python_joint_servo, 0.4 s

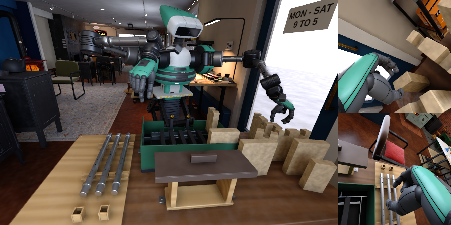R joints 143 73 -123 124 -111 94 -88, 459 -332 284, 1 0 -100, 70 -71 1, 20, tips 15 23 124, 15 71 126, 7 43 74, -10 40 66, -22 39 59. L joints 106 41 -112 82 63 -92 98, 582 322 143, -18 12 -98, -52 -86 -1, 41, tips 15 -19 124, 23 -74 126, 6 -75 125, -10 -40 66, -22 -39 60. Torso joints 246. Base. Camera 996 -485 455, -84 39 -38, 41 91 4
right.servo_j([2.492, 1.266, -2.153, 2.171, -1.938, 1.636, -1.537])
right.gripper.move(0.020)
right.move_thumb(0.015, 0.023, 0.124)
right.move_index(0.015, 0.071, 0.126)
right.move_middle(0.007, 0.043, 0.074)
right.move_ring(-0.010, 0.040, 0.066)
right.move_little(-0.022, 0.039, 0.059)
left.servo_j([1.846, 0.715, -1.952, 1.431, 1.106, -1.612, 1.702])
left.gripper.move(0.041)
left.move_thumb(0.015, -0.019, 0.124)
left.move_index(0.023, -0.074, 0.126)
left.move_middle(0.006, -0.075, 0.125)
left.move_ring(-0.010, -0.040, 0.066)
left.move_little(-0.022, -0.039, 0.060)
torso.move(0.246)
base.move(0.000, 0.000, 0.000)

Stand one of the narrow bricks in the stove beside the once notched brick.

right.servo_j([2.493, 1.267, -2.153, 2.172, -1.938, 1.636, -1.537])
right.move_index(0.015, 0.072, 0.125)
right.move_middle(0.007, 0.044, 0.074)
right.move_ring(-0.010, 0.040, 0.065)
left.servo_j([1.770, 0.684, -1.955, 1.380, 1.082, -1.564, 1.722])
left.gripper.move(0.036)
left.move_thumb(0.015, -0.022, 0.124)
left.move_index(0.023, -0.072, 0.126)
left.move_middle(0.006, -0.072, 0.125)
left.move_little(-0.021, -0.040, 0.060)
